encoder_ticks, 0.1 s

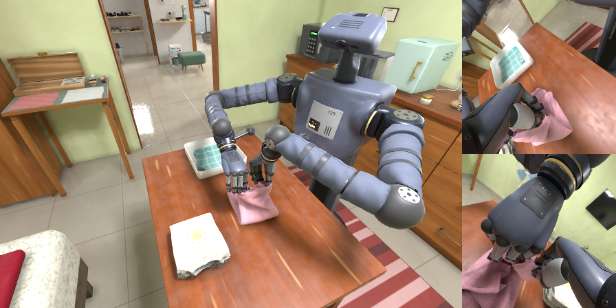R joints 73 44 -75 110 90 -45 -13, 496 -24 123, 8 26 -96, 28 92 27, 0, tips 15 36 124, 21 50 126, 3 45 124, -13 47 121, -27 49 109. L joints 85 25 -80 109 96 -80 -24, 402 7 123, 8 27 -96, 29 92 28, 0, tips 13 -42 124, 22 -50 125, 4 -53 125, -13 -47 122, -27 -49 109. Torso joints 572. Base. Camera 858 382 679, -49 -63 -60, -79 62 0
2875,2552,1198,3300,3072,1535,1896,0,15,36,124,21,50,126,3,45,124,-13,47,121,-27,49,109,3013,2336,1135,3293,3144,1143,1776,0,13,-42,124,22,-50,125,4,-53,125,-13,-47,122,-27,-49,109,572,0,0,2048

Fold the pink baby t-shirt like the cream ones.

2868,2560,1201,3303,3079,1540,1886,0,20,71,106,18,28,115,5,37,119,-13,47,121,-27,49,109,3014,2327,1130,3289,3140,1141,1782,0,20,-77,104,18,-28,115,5,-44,120,-13,-47,122,-28,-49,109,572,0,0,2048
